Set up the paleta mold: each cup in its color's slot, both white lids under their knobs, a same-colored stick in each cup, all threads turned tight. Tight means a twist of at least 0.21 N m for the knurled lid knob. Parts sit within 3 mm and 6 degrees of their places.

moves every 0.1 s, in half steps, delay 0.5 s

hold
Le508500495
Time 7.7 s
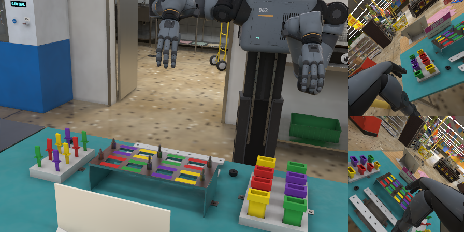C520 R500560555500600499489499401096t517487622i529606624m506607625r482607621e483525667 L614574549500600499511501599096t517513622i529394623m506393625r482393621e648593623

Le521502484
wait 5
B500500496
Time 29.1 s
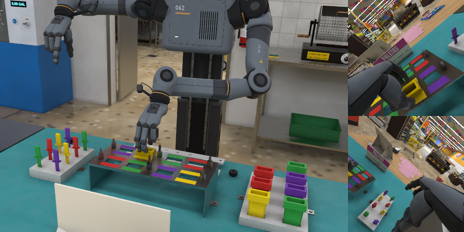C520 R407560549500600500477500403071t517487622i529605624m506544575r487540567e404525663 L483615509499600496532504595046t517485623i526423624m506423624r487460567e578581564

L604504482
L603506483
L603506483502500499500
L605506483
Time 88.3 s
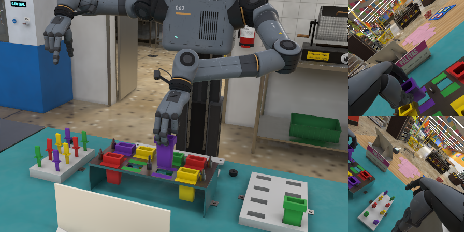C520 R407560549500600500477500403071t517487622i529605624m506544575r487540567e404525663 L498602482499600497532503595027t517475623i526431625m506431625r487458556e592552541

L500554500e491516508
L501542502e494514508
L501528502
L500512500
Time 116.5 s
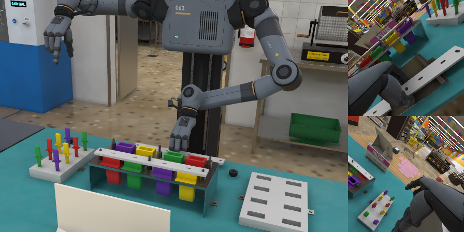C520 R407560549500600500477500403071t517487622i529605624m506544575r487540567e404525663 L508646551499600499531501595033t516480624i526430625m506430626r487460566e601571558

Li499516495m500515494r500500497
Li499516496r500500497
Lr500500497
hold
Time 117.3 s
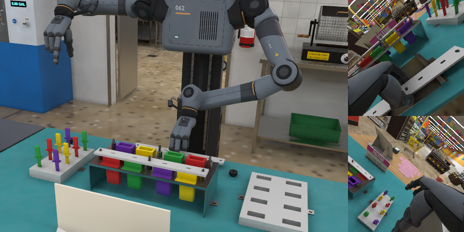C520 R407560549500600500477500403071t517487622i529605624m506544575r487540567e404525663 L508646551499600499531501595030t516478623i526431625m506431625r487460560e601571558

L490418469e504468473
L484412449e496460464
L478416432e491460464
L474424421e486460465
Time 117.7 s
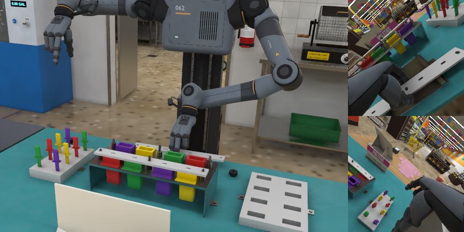C520 R407560549500600500477500403071t517487622i529605624m506544575r487540567e404525663 L508641551499600500531501595030t516478623i525431625m506431625r487459557e602570557

L472432412499498498500e481460467
L471440408e477462469
L470446406498500501500e477466472
L471458408e475470476
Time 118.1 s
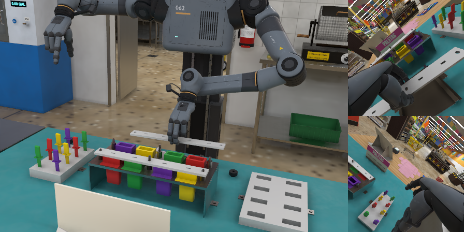C520 R407560549500600499477499403071t517487622i529605624m506544575r487540567e404525663 L505625541499600499531501595030t516478623i525431625m506431625r487458557e602562551

L472472412e472476479
L477496428e473488486
L484518449
L491528474
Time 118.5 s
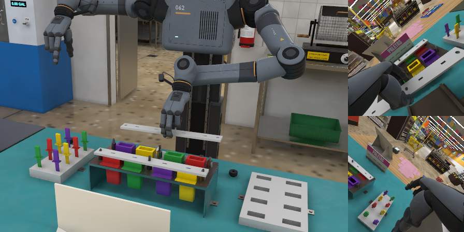C520 R407560549500600500477500403071t517487622i529605624m506544575r487540567e404525663 L498610519500600499531501595030t516478623i525431625m506431625r487458557e598554544

L498528494
L503516503497500500500
L501504502
hold
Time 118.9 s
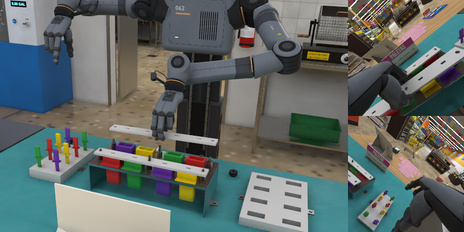C520 R407560549500600500477500403071t517487622i529605624m506544575r487540567e404525663 L493611505500600499531501595030t516478623i525431625m506431625r487458557e592551541

hold
hold
L501502502501500502500
L501506502502502506500
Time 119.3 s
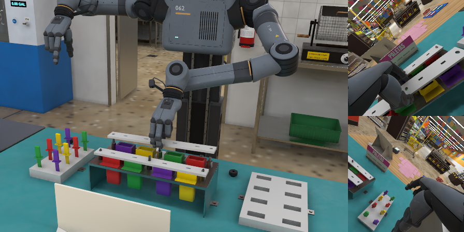C520 R407560549500600499477499403071t517487622i529605624m506544575r487540567e404525663 L493614505500600498531502595030t516478623i525431625m506431625r487458557e591553542

L501508502502502506500
L500508500
L500508500
L500510500
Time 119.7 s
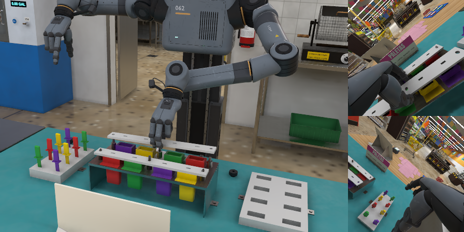C520 R407560549500600500477500403071t517487622i529605624m506544575r487540567e404525663 L493614505499600498531502595030t516478623i525431625m506431625r487458557e591553542

L500510500
L501510502
L500508503
L500508500
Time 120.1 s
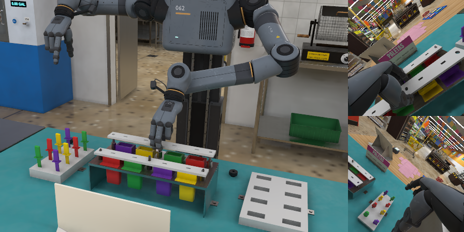C520 R407560549500600500477500403071t517487622i529605624m506544575r487540567e404525663 L493616505497600499532502595030t516478623i525431625m506431625r487458557e592554542

L500508500
L500510500
L500510500
L500508500
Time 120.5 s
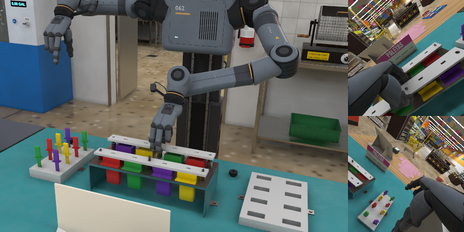C520 R407560549500600500477500403071t517487622i529605624m506544575r487540567e404525663 L493618505497600499532502595030t516478623i525431625m506431625r487458557e592555543

L501506502
hold
hold
R499512506t500505502i499490502 Lt502485497i499508498m500507498
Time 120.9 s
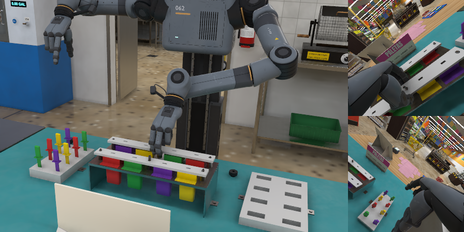C520 R407560549500600500477500403071t517487622i529605624m506544575r487540567e404525663 L493620505497600499532502595030t516478623i525431625m506431625r487458557e592556543

R497528513500498500500t500511502i498484502 Lt500501500i500501500m500501500
R493552524500496500500t500511502i499485501 Li500499500m500499500
R491572533500494500500t500510500i499490499 L500498500t500501500i500498500m500498500
R490586542500492500500t500510500i499490500e525530544 L500486500t500501500i500498500m500498500e501488494
R490592544500492500500t500510500i499489500e528524547 L503470500t500502500i500498500m500497500
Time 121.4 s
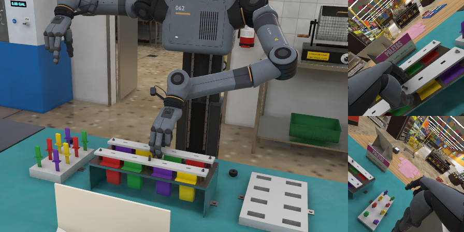C520 R407560549500600499477499403071t517487622i529604624m506544575r487540567e404526663 L493621505497600499532502595030t516478623i526431625m506431625r487458557e592557544

R490594544500492500500t500511500i500495500 L516448500t500507500i501492500m500493500r500501504
R490596544500492500500t500510500i500496500 L534436501t500506500m500493500r500501505
R490594542500492500500t500499500i500497500 L562440501t501503500r500501505
R492592540500492500500t500507499i499486498m500500498r500500498 L587454501t501498500i500501500m500500499r500501505e580460512
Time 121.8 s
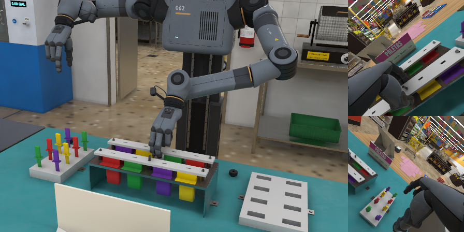C520 R406573555500600500480500402047t517501624i527586625m506544575r487540567e408532671 L493620505497600500532501595035t516480624i526429625m506429625r487458557e592556543

R494592536500494500500t500501500i500499500m500500499r500500501 L599468501502498499500m500502500r500501505e590456522
R494590533498494501500t500503499r500500501 L602478502
R493590529t500501500m500500501 L606490503500500497500
R492588525500496500500 L606496503
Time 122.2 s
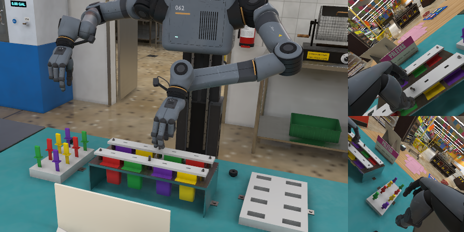C520 R403593564500600500486500401031t517513624i526578625m506544575r487540567e414537678 L498609505496600499532502595048t516486624i526421625m506422625r487459561e600550543

R494584521 L605498502
R494582518500498500500 L605500502e573442557
R496574511 L605502502
R498564507500498500500 L606502503500498497500
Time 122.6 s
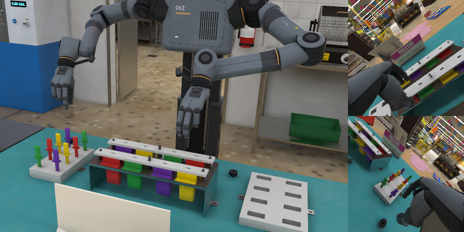C520 R401616572500600499491499400027t517516623i526575625m506544574r487540567e417541681 L522603506497600499531502595044t517484624i526423625m506423625r487460566e620542550

R500546503 L605502502
R500528503 L605502502
R500512500 L603502503502500499500
R500504500 L598500503
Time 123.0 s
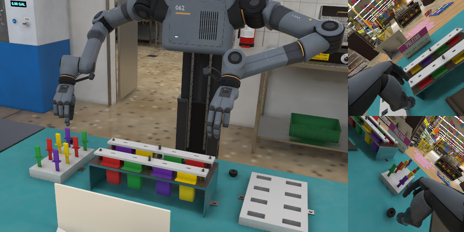C520 R400633575500600499493499400027t517516624i526576625m506544575r487540567e419548679 L544603506498600499531502595044t517483624i526423625m506423625r487460567e636530562

L585500503
L568502501
L547502500
L528502500
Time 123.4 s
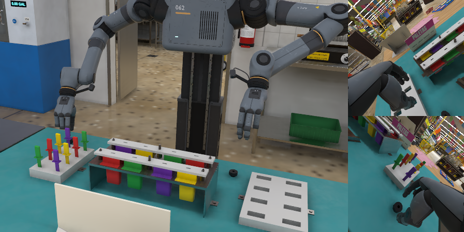C520 R400640576500600500494500400027t517516624i526576625m506544575r487540567e419552678 L564603507499600499531501595044t517483624i526423625m506423625r487460567e644517576

L514500501
L506500501
hold
hold
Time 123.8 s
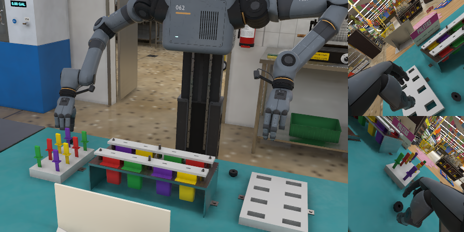C520 R400640576500600499494499400027t517516624i526576625m506544575r487540567e419552678 L582603507499600499531501595044t517483624i526423625m506423625r487460567e646508583

hold
R500508497 L499500498499500498500
R499518493501500502500
R498528494
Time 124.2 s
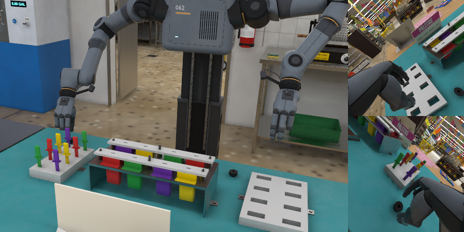C520 R400640576500600499494499400027t517516624i526576625m506544575r487540567e420552678 L584604507499600499531501595044t517483624i526423625m506423625r487460567e646507584

R497532497t500504500i500497500
R500528500t500506500i500495500
R500520500498500501500i500495500
Rt500504500i500495500
Rt500504500i500495500
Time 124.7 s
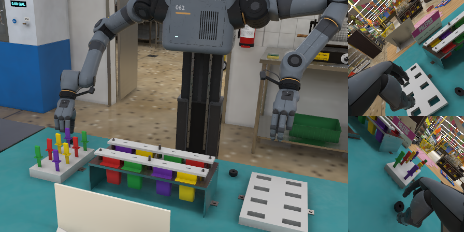C520 R400644575500600500494500400027t517516624i526576625m506544575r487540567e420555676 L584604507500600499531501595044t517483624i526423625m506423625r487460567e646507584

Rt500504500i500494500
R500500500t500504500i500494500
Rt500502499i500497499
Rt500507498i499493497m500500498r500500498
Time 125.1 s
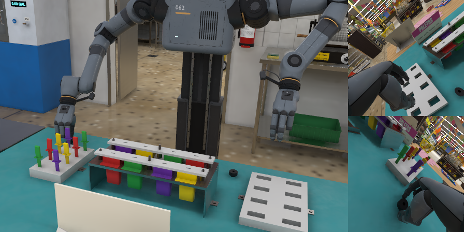C520 R400649575499600500494500400018t517522624i526570625m506544575r487540567e421558675 L584604507500600499531501595044t517483624i526423625m506423625r487460567e646507584

Rt501513497i499489496m500500497r500500497
Rt502513497i499488496m500500497r500500497
R500498500t503513497m500500497r500500497
R500486500m500500497r500500497
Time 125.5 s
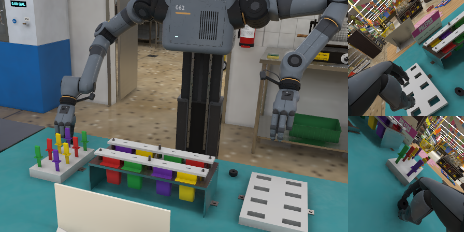C520 R400648575499600499494499400015t517524624i525566625m506544575r487540567e421558675 L584604507500600499531501595044t517483624i526423625m506423625r487460567e646507584

R502468499m500500497r500500497
R506440495m500500497r500500497
R511420491
R522410477i499488497m500500497r500501497
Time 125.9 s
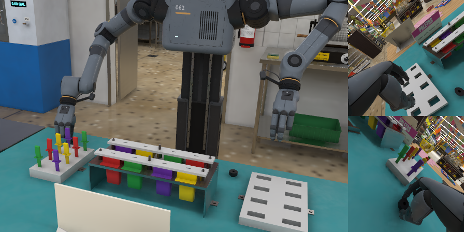C520 R400648575499600500494499400012t516526623i525565624m506544571r487540563e421558675 L584604507500600499531501595044t517483624i526423625m506423625r487460567e646507584

R535410464
R545420450500498500500m500500497
R554432440m500501498r500501499 L500500500
R562448431502498499500
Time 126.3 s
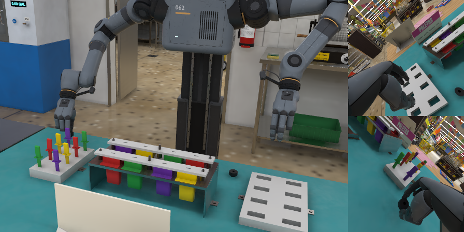C520 R402634573499600499494499400012t516526623i525565624m506544567r487540559e420552678 L584604507500600499531501595044t517483624i526423625m506423625r487460567e646507584

R568460429
R570472425499498498500
R572480423
R573486422500498500500
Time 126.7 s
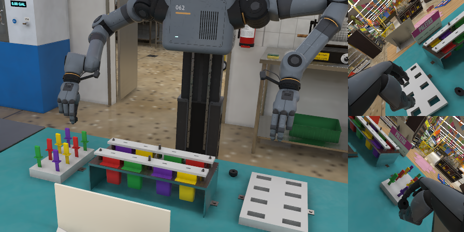C520 R410619564499600499495499400012t516526623i525565625m506544564r487542557e417551676 L584604507500600499531501595044t517483624i526423625m506423625r487460567e646507584

R573488422500496500500
R572490420t504512498r500501499
R572490420
R572490423499498498500
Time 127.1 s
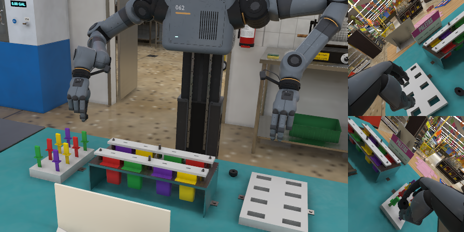C520 R425613548500600500496500400013t516526623i525565625m506545564r487542557e415560662 L584604507500600499531501595044t517483624i526423625m506423625r487460567e646507584

R572490423
R573490422500498500500
R573490422498498501500
R573490422497498500500
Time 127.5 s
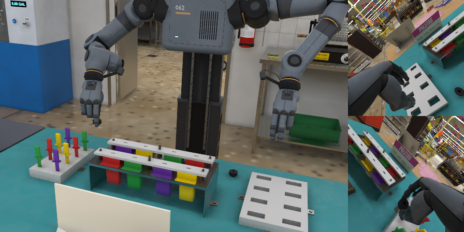C520 R441610531499600500498500400013t516526623i525565625m506545564r486543556e416570643 L584604507500600499531501595044t517483624i526423625m506423625r487460567e646507584

R573492422499498498500
R572492423
R568494426500498500500
R567498427
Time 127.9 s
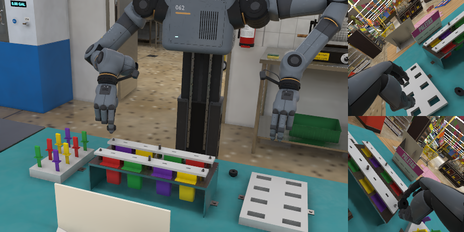C520 R457608514499600500499500400013t517526623i525565625m506545564r486543556e423575622 L584604507500600499531501595044t517483624i526423625m506423625r487460567e646507584

R564502430497498500500
R554512440497498500500
R541520456
R521524475
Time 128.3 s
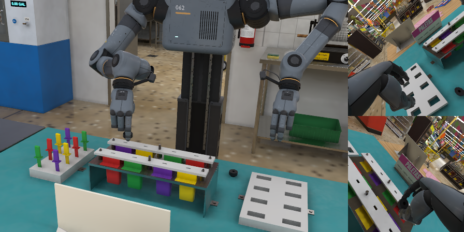C520 R474607496500600501501501400013t517526623i525565625m506545564r486543556e433576603 L584604507500600499531501595044t517483624i526423625m506423625r487460567e646507584

R506522492
R500514500
hold
hold
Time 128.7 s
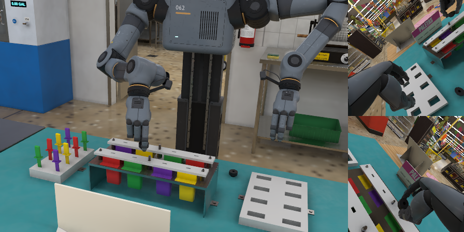C520 R484609485499600500502500400013t517526623i525565625m506545564r486543556e443574590 L584604507500600499531501595044t517483624i526423625m506423625r487460567e646507584

hold
hold
R500500503500498500500e492496499
R502500506
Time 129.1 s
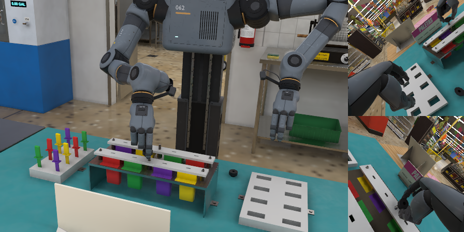C520 R486612484500600500502500400013t517526623i525565625m506545564r486543556e445574590 L584604507500600499531501595044t517483624i526423625m506423625r487460567e646507584

R505502506499498498500
R508502506
R507504505
R503510503
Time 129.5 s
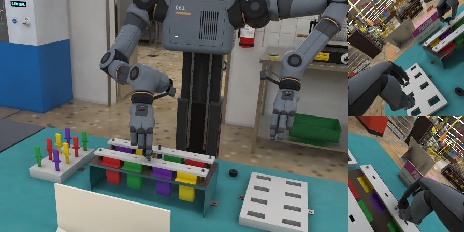C520 R486612484500600500503500400013t517526623i525565625m506545564r486543556e444574590 L584604507500600499531501595044t517483624i526423625m506423625r487460567e646507584

R500512500
R500510500
R498508501
R498510501
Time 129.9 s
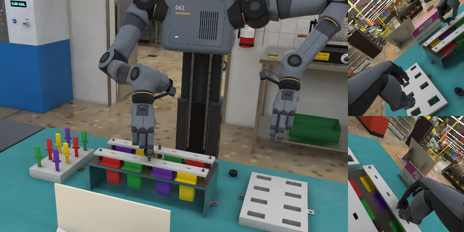C520 R487613485500600499503499400013t517526623i525565625m506545564r486543556e444575590 L584604507500600499531501595044t517483624i526423625m506423625r487460567e646507584

R500500500
hold
hold
hold
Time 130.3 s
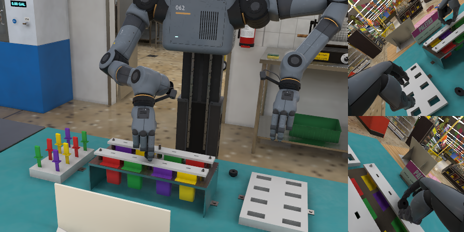C520 R487615485500600499503499400013t517526623i525566625m506545564r486543556e444575591 L584604507500600499531501595044t517483624i526423625m506423625r487460567e646507584

hold
hold
Rt504511497
Rt502505499i500494498
